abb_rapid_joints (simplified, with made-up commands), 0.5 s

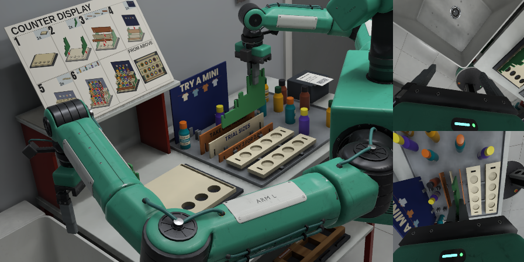R joints 87 84 -75 113 94 -101 145, 464 -482 211, 1 0 -100, -90 43 0, 5. L joints 98 53 -83 92 -85 103 -140, 617 343 259, 0 0 -100, 0 -100 0, 110. Torso joints 636. Base. Camera 35 1181 939, 32 -83 -46, -94 -32 -8
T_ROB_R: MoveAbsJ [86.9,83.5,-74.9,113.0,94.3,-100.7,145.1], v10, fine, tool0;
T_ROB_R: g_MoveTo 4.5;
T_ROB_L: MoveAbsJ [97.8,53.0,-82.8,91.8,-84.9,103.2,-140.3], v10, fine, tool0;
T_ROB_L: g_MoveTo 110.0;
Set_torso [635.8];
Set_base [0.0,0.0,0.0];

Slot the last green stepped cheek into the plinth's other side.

T_ROB_R: MoveAbsJ [87.5,82.2,-74.1,113.0,95.0,-102.1,144.1], v20, fine, tool0;
T_ROB_R: g_MoveTo 0.0;
